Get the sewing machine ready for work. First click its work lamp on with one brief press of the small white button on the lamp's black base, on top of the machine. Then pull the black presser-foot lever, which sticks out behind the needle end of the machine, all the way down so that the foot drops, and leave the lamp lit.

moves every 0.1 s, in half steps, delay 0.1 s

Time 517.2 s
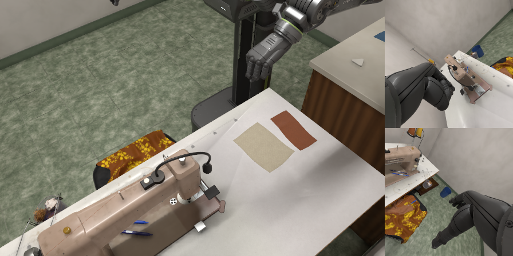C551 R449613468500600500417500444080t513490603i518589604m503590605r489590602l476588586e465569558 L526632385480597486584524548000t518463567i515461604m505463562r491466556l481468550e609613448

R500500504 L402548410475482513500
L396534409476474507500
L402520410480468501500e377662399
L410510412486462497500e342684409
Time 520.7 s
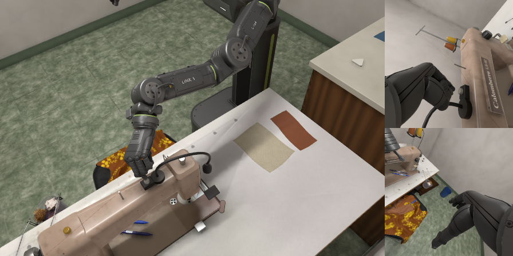C551 R448613468500600500417500444080t513490603i518589604m503590605r489590602l476588586e465569558 L461663343522585452546534582000t518463567i515461604m505463562r491466556l481468550e520645430

L502516504
L502496504
L500482504i499499500
L500458502
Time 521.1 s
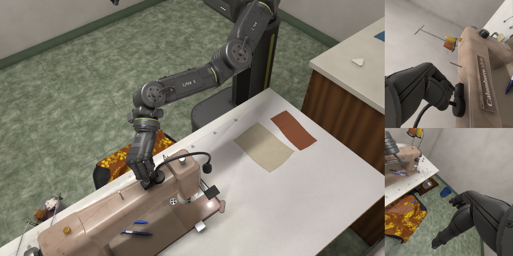C551 R449613468500600500417500444080t513490603i518589604m503590605r489590602l476588586e465569558 L462665343522585452546534582000t518463567i515460605m505463562r491466556l481468550e521647431

L502436504
L502432506
L502444506i500499501
L502464506
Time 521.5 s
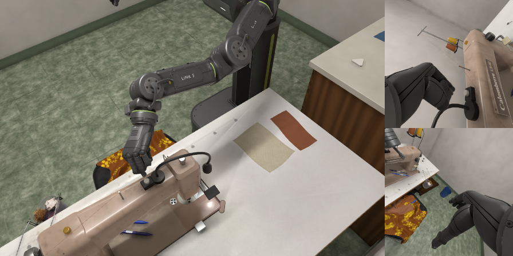C551 R449613468500600500417500444080t513490603i518589604m503590605r489590602l476588586e465569559 L462656343522585453546534582000t518463567i515461604m505463562r491466556l481468550e520642430

hold
hold
hold
hold
L510488500500500504500
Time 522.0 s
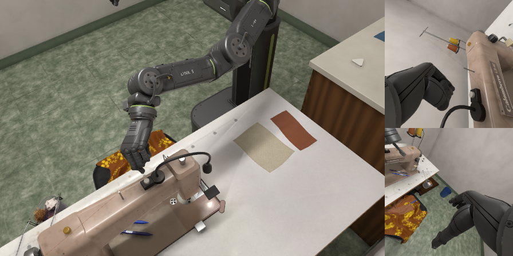C551 R448613468500600500417500444080t513490603i518589604m503590605r489590602l476588586e465569558 L461654343522585453546534582000t518463567i515460604m505463562r491466556l481468550e519641430

L520478493502502508500
L545470478507506516500
L571468465509510524500
L596484456514514533500
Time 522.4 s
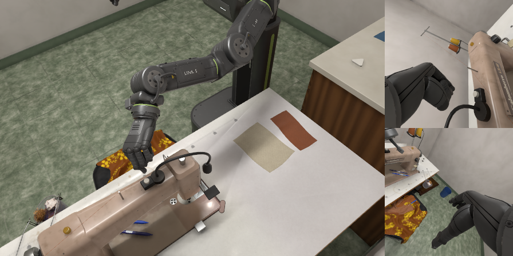C551 R448613468500600500417500444080t513490603i518589604m503590605r489590602l476588586e465569559 L464652342519587454545534582000t518463567i515460604m505463562r491466556l481468550e522641429

L612506457516516539500
L615532469516518543500
L609552483516518543500
L598566500516518543500
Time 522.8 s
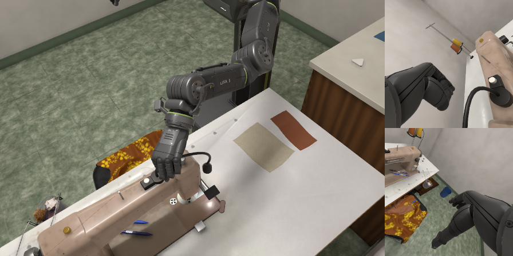C551 R449613468500600500417500444080t513490603i518589604m503590605r489590602l476588586e465569559 L481653335494592462545537581000t518463567i515460604m505463562r491466556l481468550e543649424

L589576512518518543500e626556508
L579586524518518543500
L571592531518518545500
L564602539520518545500
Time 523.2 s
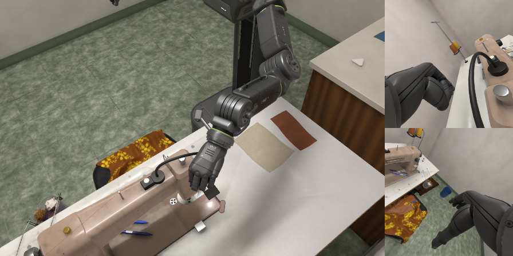C551 R448613468500600500417500444080t513490603i518589604m503590605r489590602l476588586e465569559 L493664336472591470544540580000t518463567i515460604m505463562r491466556l481468550e559656425

L560606545520516543500
L550604546518514539500
L538596544514512533500
L524584535509508522500
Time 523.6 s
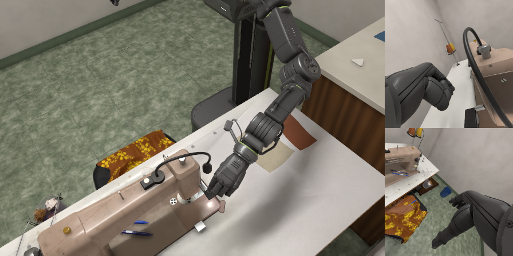C551 R449613468500600500417500444080t513490603i518589604m503590605r489590602l476588586e465569559 L502683343446583485542542580000t518463567i515460604m505463562r491466556l481468550e576666432

L509572528
L499558520
L493550518502500502500
L489542523
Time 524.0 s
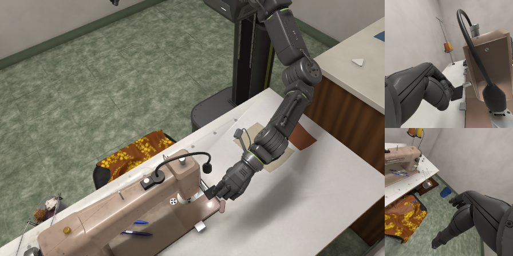C551 R448613468500600500417500444080t513490603i518589604m503590605r489590602l476588586e465569559 L503694347440579488541543580000t518463567i515460604m505463562r491466556l481468550e577672435

L485538527i500501500
L483526529i499500500
L485518527
L497504518
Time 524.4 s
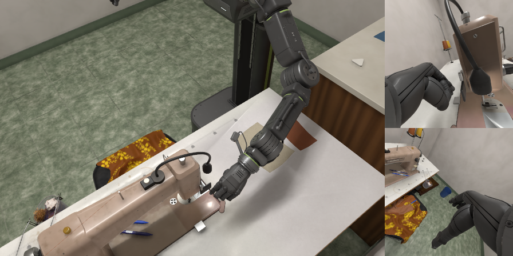C551 R448613468500600500417500444080t513490603i518589604m503590605r489590602l476588586e465569559 L502700350440579489541543581000t518463567i514460605m505463562r491466556l481468550e577675437

L512492507
L536474502
L558456501
L578440503
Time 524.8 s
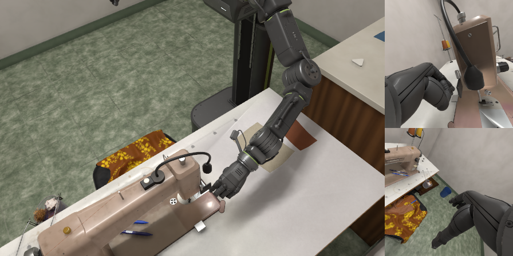C551 R448613468500600500417500444080t513490603i518589604m503590605r489590602l476588586e465569559 L503700352440579489541543581000t518463567i514460605m505463562r491466556l481468550e579675438

L590428504
L590426504
L582432502
L562446503
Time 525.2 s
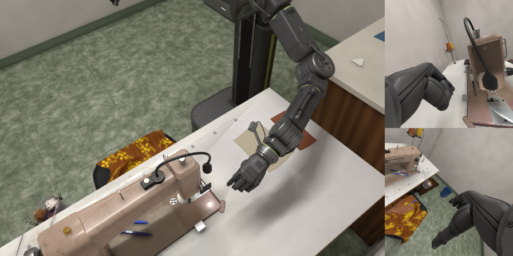C551 R449613468500600500417500444080t513490603i518589604m503590605r489590602l476588586e465569559 L516690352440579489541543581000t518463567i514460605m505463562r491466556l481468550e589670439

L544460502
L526476503
hold
hold
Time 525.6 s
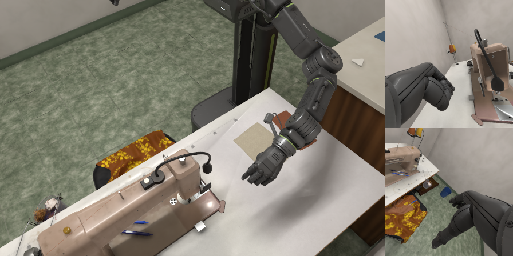C551 R448613468500600500417500444080t513490603i518589604m503590605r489590602l476588586e465569558 L525683352440579489541543581000t518463567i514460605m505463562r491466556l481468550e594667441

hold
hold
hold
hold
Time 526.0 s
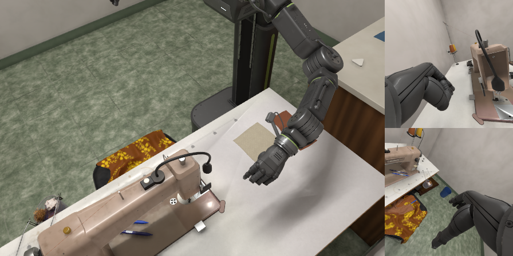C551 R448613468500600500417500444080t513490603i518589604m503590605r489590602l476588586e465569558 L525683352440579489541543581000t518463567i514460605m505463562r491466556l481468550e594667441

hold
hold
hold
hold
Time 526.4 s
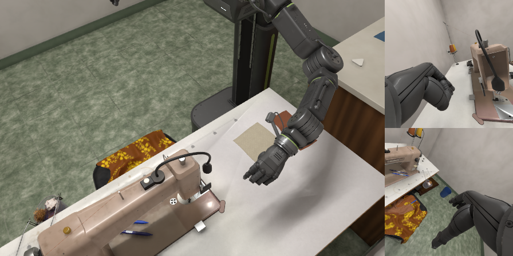C551 R448613468500600500417500444080t513490603i518589604m503590605r489590602l476588586e465569558 L525683352440579489541543581000t518463567i514460605m505463562r491466556l481468550e594667441

done
